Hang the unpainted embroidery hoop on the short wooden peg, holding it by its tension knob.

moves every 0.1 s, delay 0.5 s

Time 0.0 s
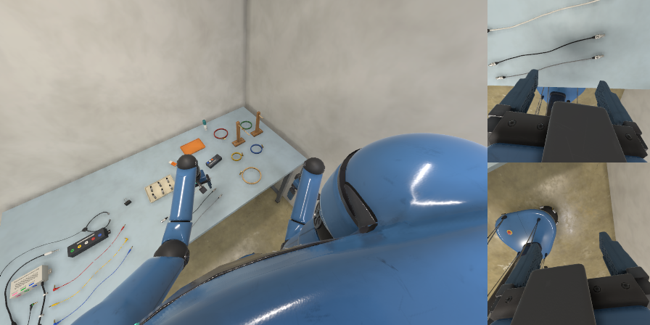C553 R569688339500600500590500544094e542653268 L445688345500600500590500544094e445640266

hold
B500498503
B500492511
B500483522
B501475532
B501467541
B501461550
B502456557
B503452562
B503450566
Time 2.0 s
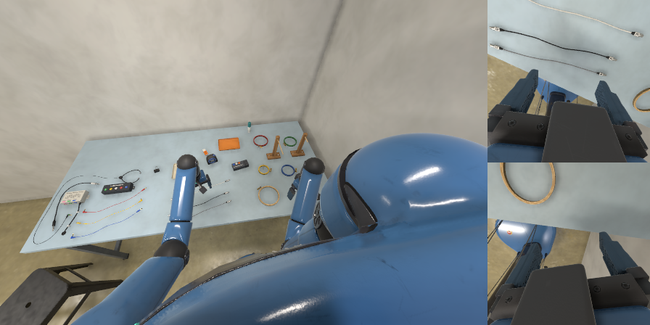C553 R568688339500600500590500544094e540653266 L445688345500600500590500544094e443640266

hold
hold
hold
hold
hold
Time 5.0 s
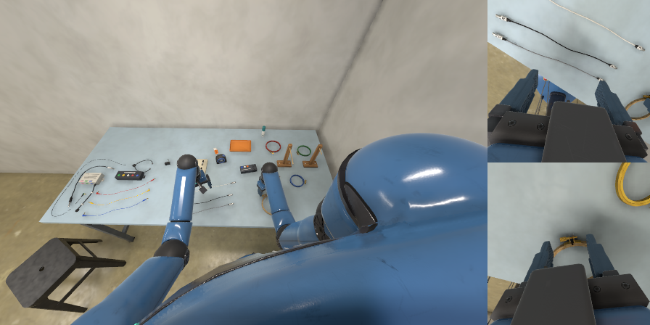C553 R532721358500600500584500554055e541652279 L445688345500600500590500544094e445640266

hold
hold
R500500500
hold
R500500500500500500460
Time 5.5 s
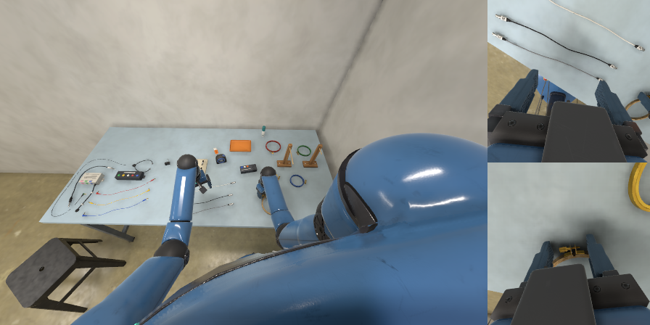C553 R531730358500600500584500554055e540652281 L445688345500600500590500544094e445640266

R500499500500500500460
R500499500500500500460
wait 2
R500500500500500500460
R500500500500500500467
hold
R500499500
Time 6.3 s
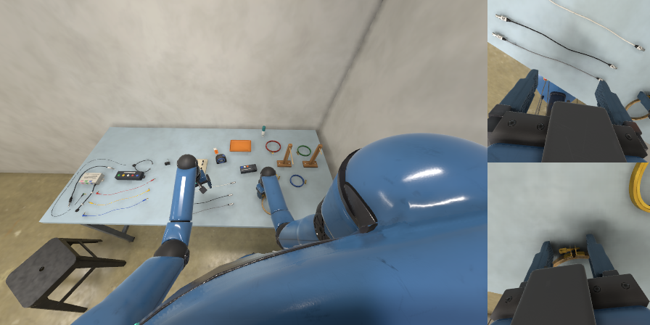C553 R531730358500600500584500554055e540652281 L445688345500600500590500544094e445640266

R501493500
R502484500502501501500
R506475502507502502500
R511468504512504503500
R517466506515505505500
R522467508516506505500
R527469509516506505500
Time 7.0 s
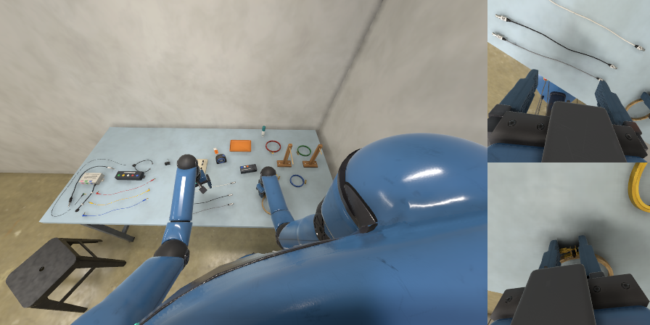C553 R531729358500600500584500554032e540652280 L445688345500600500590500544094e445640265

R530471510516506505500
R534472511517506505500
R538474512517506505500
R541475512516506505500
R542476512516506505500
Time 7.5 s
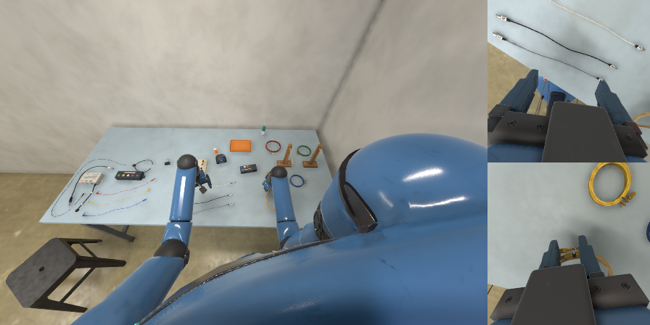C553 R539712361494597522588495547032e542653268 L445688345500600500590500544094e445640266

R543478513516506505500
R545480514516506505500
R545481514516506505500
R545482515517506504500
R544484515517506504500
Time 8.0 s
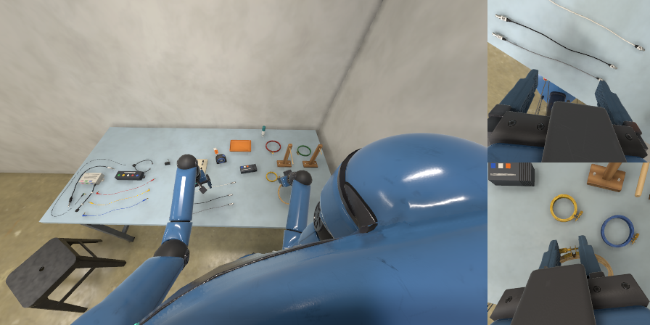C553 R556698366489586550593492536032e540653260 L445688345500600500590500544094e445640266

R542485515516506505500
R540486515516506505500
R538487515516506505500
R535489516516506505500
R531490516516506505500
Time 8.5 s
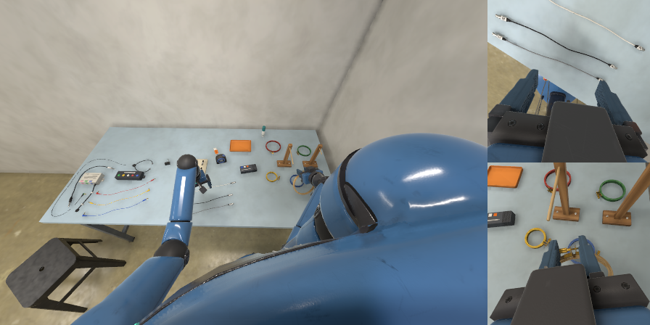C553 R583686374488563577597492521032e541653265 L445688345500600500590500544094e445640265

R526491516516506505500
R522492515516506505500
R516494514515506505500
R511495513514505505500
R506497509510503503500
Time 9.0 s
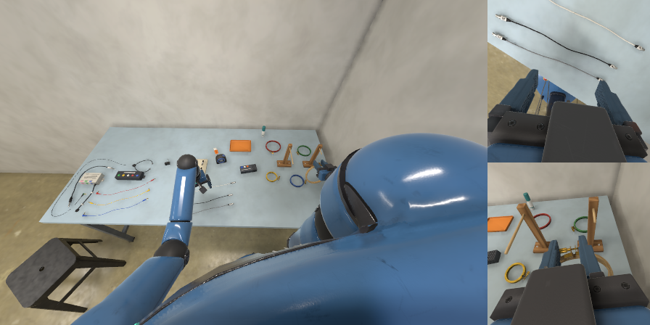C553 R605679383493535594600497509032e550653274 L445688345500600500590500544094e445640266

R502498505506502502500
hold
hold
hold
R500500500
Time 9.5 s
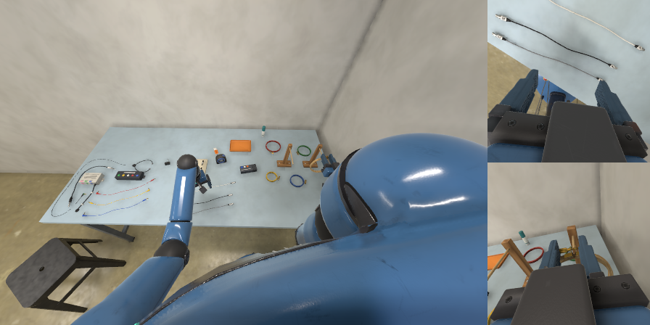C553 R616675391502505600600505498032e558651281 L445688345500600500590500544094e445640266

R500500501
R500499504
R500499509
R500499515
R500499520
R500500521
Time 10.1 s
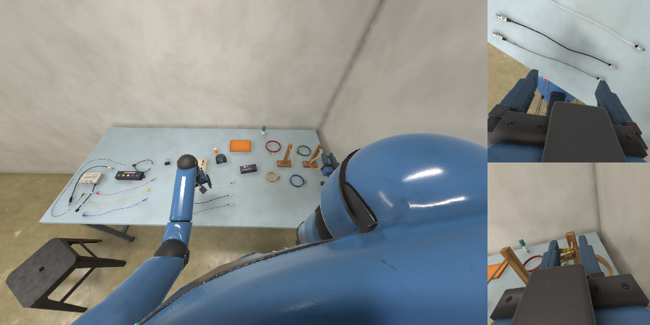C553 R617674392503500600600507497032e559651282 L445688345500600500590500544094e445640266

R500501519
R500503516
R500506513
R499508508
R500507503
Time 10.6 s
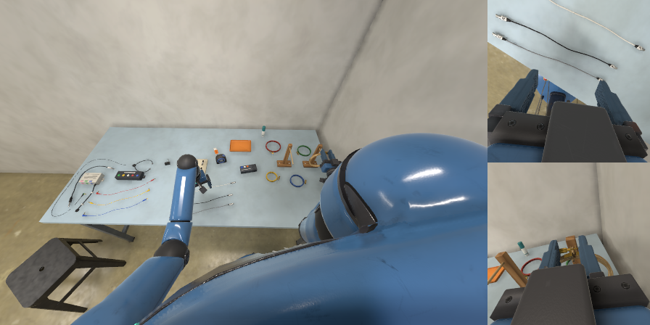C553 R617674399503500600600507497032e561649286 L445688345500600500590500544094e445640266

R500505500
R500503500
hold
hold
R500500499
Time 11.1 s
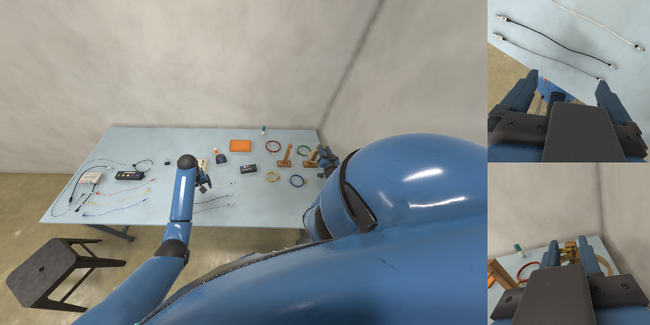C553 R617677407503500600600507497032e566646293 L445688345500600500590500544094e445640265

hold
hold
hold
R500500500500500500534
hold
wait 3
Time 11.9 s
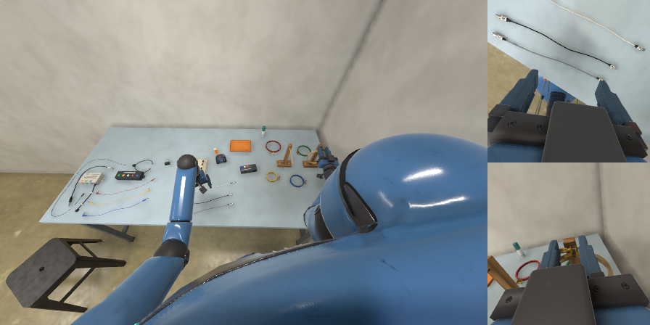C553 R617679407503500600600507497032e566646294 L445688345500600500590500544094e445640266

hold
R500499496
R500498490
R499498479
R499496468
R499495460
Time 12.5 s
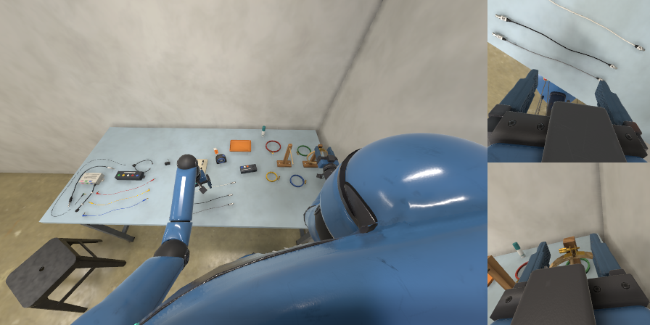C553 R617679407503500600600507497066e566646294 L445688345500600500590500544094e445640265

R499495459
R499496465
R499497476
R500498488
R501499496
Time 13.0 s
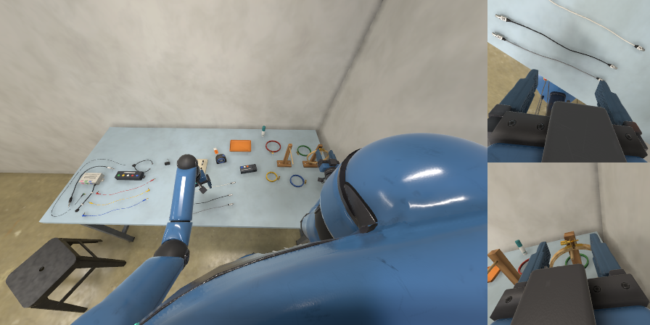C553 R617678398503501600600507497066e562649286 L445688345500600500590500544094e445640265

hold
R500500500
hold
hold
hold
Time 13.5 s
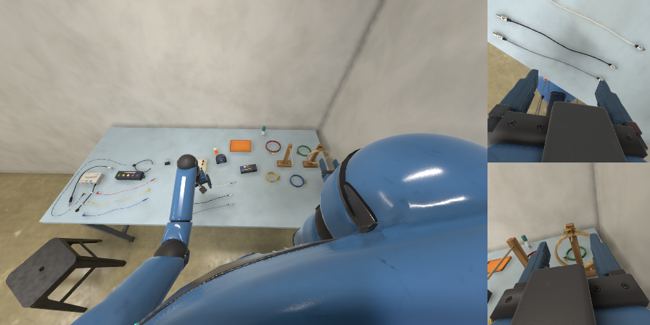C553 R616676382503500600600507497066e554652276 L445688345500600500590500544094e445640266

R499500500
hold
hold
hold
hold
hold
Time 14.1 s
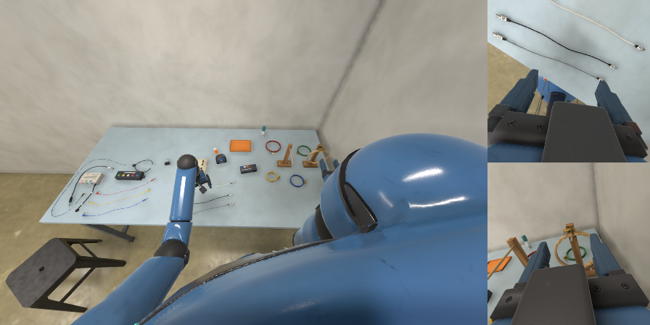C553 R616676382503500600600507497066e554652276 L445688345500600500590500544094e445640266

hold
hold
hold
hold
hold
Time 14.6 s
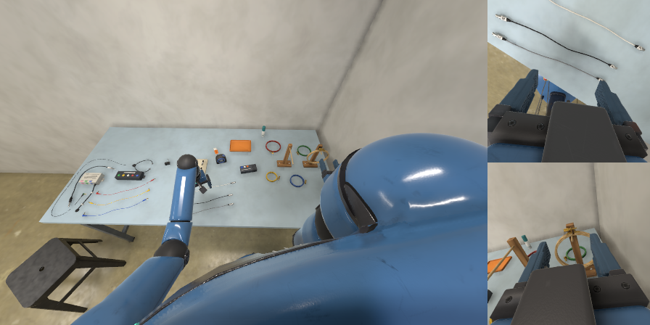C553 R616676382503500600600507497066e554652276 L445688345500600500590500544094e445640266

hold
hold
hold
hold
hold
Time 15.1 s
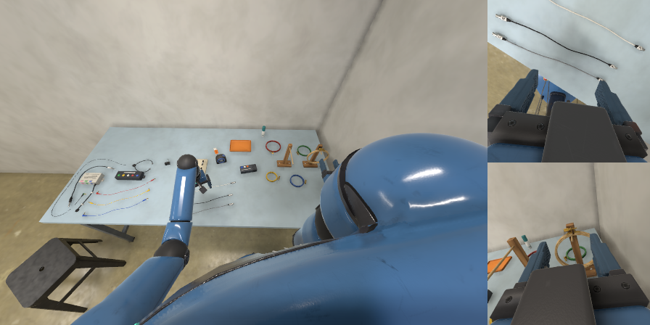C553 R616676382503500600600507497066e554652276 L445688345500600500590500544094e445640266

done
